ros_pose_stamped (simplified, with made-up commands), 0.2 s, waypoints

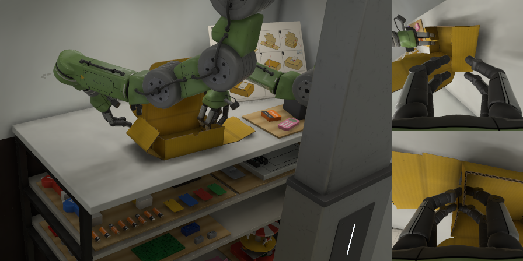R 467 -103 35, 9 0 -100, -12 99 -1, 0, tips 18 4 141, 18 17 144, -18 6 141, -18 -8 141. L 506 193 135, -5 -71 -70, 6 70 -71, 28, tips 18 22 147, 18 -22 146, -18 -22 147, -18 22 146. Base. Camera -706 965 826, 68 -58 -45, -62 -78 8
right_pose: {position: {x: 0.4675, y: -0.1034, z: 0.0354}, orientation: {x: -0.058, y: 0.997, z: -0.002, w: 0.046}}
right_gripper: {position: 0.0000}
right_thumb: {thumb_x: 0.0180, thumb_y: 0.0040, thumb_z: 0.1407}
right_index: {index_x: 0.0184, index_y: 0.0173, index_z: 0.1444}
right_middle: {middle_x: -0.0184, middle_y: 0.0061, middle_z: 0.1407}
right_ring: {ring_x: -0.0184, ring_y: -0.0082, ring_z: 0.1413}
left_pose: {position: {x: 0.5061, y: 0.1932, z: 0.1351}, orientation: {x: -0.040, y: -0.922, z: 0.386, w: 0.013}}
left_gripper: {position: 0.0281}
left_thumb: {thumb_x: 0.0184, thumb_y: 0.0219, thumb_z: 0.1470}
left_index: {index_x: 0.0184, index_y: -0.0222, index_z: 0.1463}
left_middle: {middle_x: -0.0184, middle_y: -0.0221, middle_z: 0.1466}
left_ring: {ring_x: -0.0184, ring_y: 0.0222, ring_z: 0.1464}
base: {forward: 0.0000, left: 0.0000, turn_left: 0.000}

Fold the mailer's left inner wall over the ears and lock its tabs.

right_pose: {position: {x: 0.4669, y: -0.1034, z: 0.0327}, orientation: {x: -0.058, y: 0.997, z: -0.003, w: 0.045}}
right_thumb: {thumb_x: 0.0178, thumb_y: 0.0168, thumb_z: 0.1318}
right_index: {index_x: 0.0184, index_y: -0.0005, index_z: 0.1379}
right_middle: {middle_x: -0.0184, middle_y: -0.0055, middle_z: 0.1348}
right_ring: {ring_x: -0.0184, ring_y: 0.0049, ring_z: 0.1349}
left_pose: {position: {x: 0.4930, y: 0.2014, z: 0.1034}, orientation: {x: -0.039, y: -0.900, z: 0.434, w: 0.015}}
left_gripper: {position: 0.0283}
left_thumb: {thumb_x: 0.0184, thumb_y: 0.0225, thumb_z: 0.1470}
left_index: {index_x: 0.0184, index_y: -0.0217, index_z: 0.1462}
left_middle: {middle_x: -0.0184, middle_y: -0.0217, middle_z: 0.1466}
left_ring: {ring_x: -0.0184, ring_y: 0.0218, ring_z: 0.1463}
base: {forward: 0.0002, left: -0.0001, turn_left: 0.000}
